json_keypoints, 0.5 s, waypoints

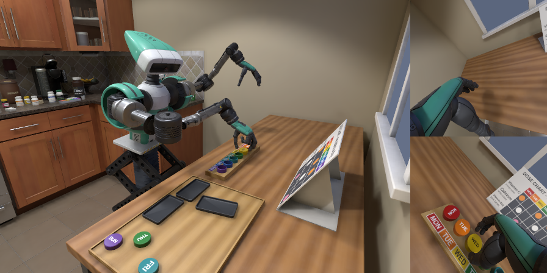R 517 71 57, -1 0 -100, 98 21 0, 48, tips 15 15 124, 24 78 126, 6 78 125, -10 40 66, -21 39 59. L 431 421 309, 1 0 -100, -91 -42 -1, 96, tips 15 12 123, 21 -106 124, 4 -106 125, -13 -107 122, -28 -104 102. Base. Camera 776 -893 464, -41 85 -34, 90 43 0
{"right": {"points": [517.9, 70.3, 176.8, 484.0, 63.8, 56.9, 550.4, 77.9, 56.6], "thumb": [14.7, 15.3, 124.5], "index": [23.7, 78.1, 125.7], "middle": [6.3, 78.1, 125.4], "ring": [-10.1, 39.8, 65.7], "little": [-21.3, 38.6, 59.5]}, "left": {"points": [429.5, 420.7, 428.8, 378.0, 396.4, 308.3, 483.1, 445.5, 309.3], "thumb": [15.1, 12.0, 123.1], "index": [21.1, -105.7, 124.2], "middle": [4.0, -106.2, 125.3], "ring": [-12.5, -106.9, 121.6], "little": [-28.1, -104.4, 102.2]}, "base": [0.0, 0.0, 0.000]}

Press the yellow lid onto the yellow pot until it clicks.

{"right": {"points": [516.8, 68.2, 184.3, 495.8, 64.4, 64.4, 536.5, 73.0, 64.2], "thumb": [14.7, 28.9, 124.5], "index": [23.7, 63.8, 125.7], "middle": [6.3, 64.7, 125.4], "ring": [-10.4, 39.9, 65.1], "little": [-21.0, 38.6, 59.5]}, "left": {"points": [429.3, 420.6, 428.9, 377.9, 396.2, 308.4, 483.0, 445.4, 309.5]}}
